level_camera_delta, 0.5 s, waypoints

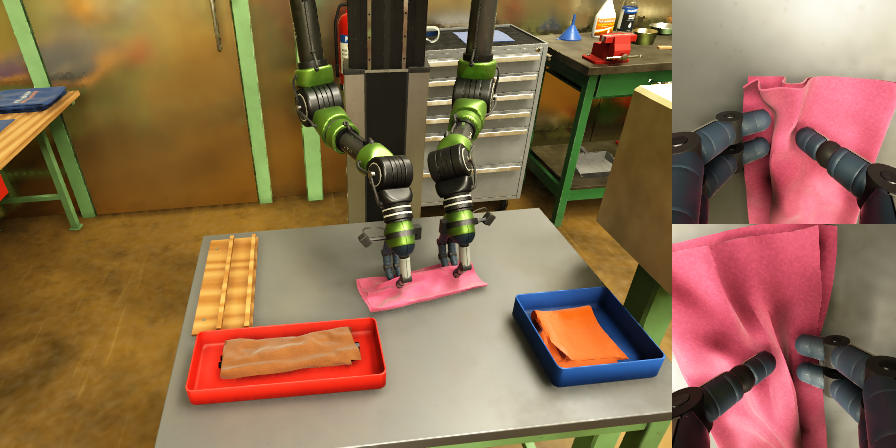R 108 695 850, 0 100 1, -23 -1 97, 14, tips 0 -15 142, 12 17 144, -12 16 144. L 237 694 883, -1 100 1, 23 1 -97, 18, tips 0 17 143, 12 -18 145, -12 -18 144. Base. Camera 1560, -2 54 84, 100 4 0

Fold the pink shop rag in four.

R500501500500500500520t500490503i500508502m500509502 L500501500500500500514t500507503i500494502m500493502 B500500500
